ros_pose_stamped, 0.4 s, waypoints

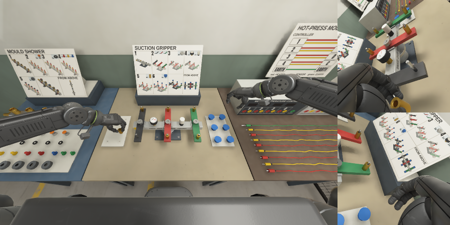R 508 -328 224, 0 0 -100, 77 64 0, 40, tips 13 13 105, 20 65 105, 5 66 105, -8 33 55, -18 32 50. L 401 242 154, 0 1 -100, -44 90 1, 10, tips 13 -27 104, 20 -50 105, 5 -50 105, -8 -35 48, -18 -34 43. Base. Head 0 52. Camera 128 0 646, 61 0 -79, 0 -100 0
right_pose: {position: {x: 0.5083, y: -0.3278, z: 0.2242}, orientation: {x: -0.422, y: -0.906, z: -0.002, w: 0.001}}
right_gripper: {position: 0.0399}
right_thumb: {thumb_x: 0.0126, thumb_y: 0.0132, thumb_z: 0.1046}
right_index: {index_x: 0.0200, index_y: 0.0654, index_z: 0.1048}
right_middle: {middle_x: 0.0049, middle_y: 0.0660, middle_z: 0.1055}
right_ring: {ring_x: -0.0080, ring_y: 0.0335, ring_z: 0.0553}
right_little: {little_x: -0.0179, little_y: 0.0324, little_z: 0.0496}
left_pose: {position: {x: 0.4011, y: 0.2421, z: 0.1538}, orientation: {x: -0.224, y: 0.974, z: 0.005, w: 0.000}}
left_gripper: {position: 0.0102}
left_thumb: {thumb_x: 0.0132, thumb_y: -0.0272, thumb_z: 0.1040}
left_index: {index_x: 0.0200, index_y: -0.0498, index_z: 0.1054}
left_middle: {middle_x: 0.0051, middle_y: -0.0501, middle_z: 0.1054}
left_ring: {ring_x: -0.0083, ring_y: -0.0350, ring_z: 0.0476}
left_little: {little_x: -0.0179, little_y: -0.0344, little_z: 0.0431}
base: {forward: 0.0000, left: 0.0000, turn_left: 0.000}
head: {pan: -0.002, tilt: 0.909}

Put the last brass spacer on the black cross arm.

right_pose: {position: {x: 0.5083, y: -0.3282, z: 0.2239}, orientation: {x: -0.421, y: -0.907, z: -0.002, w: 0.000}}
right_gripper: {position: 0.0402}
right_thumb: {thumb_x: 0.0128, thumb_y: 0.0132, thumb_z: 0.1046}
right_index: {index_x: 0.0200, index_y: 0.0662, index_z: 0.1051}
right_ring: {ring_x: -0.0081, ring_y: 0.0336, ring_z: 0.0546}
right_little: {little_x: -0.0178, little_y: 0.0325, little_z: 0.0497}
left_pose: {position: {x: 0.3865, y: 0.1636, z: 0.1840}, orientation: {x: -0.138, y: 0.990, z: 0.001, w: -0.001}}
left_gripper: {position: 0.0000}
left_thumb: {thumb_x: 0.0140, thumb_y: -0.0409, thumb_z: 0.0992}
left_index: {index_x: 0.0181, index_y: -0.0421, index_z: 0.1023}
left_middle: {middle_x: 0.0049, middle_y: -0.0423, middle_z: 0.1021}
left_ring: {ring_x: -0.0084, ring_y: -0.0351, ring_z: 0.0474}
left_little: {little_x: -0.0178, little_y: -0.0348, little_z: 0.0426}
base: {forward: -0.0001, left: 0.0001, turn_left: 0.000}
head: {pan: 0.001, tilt: 0.907}
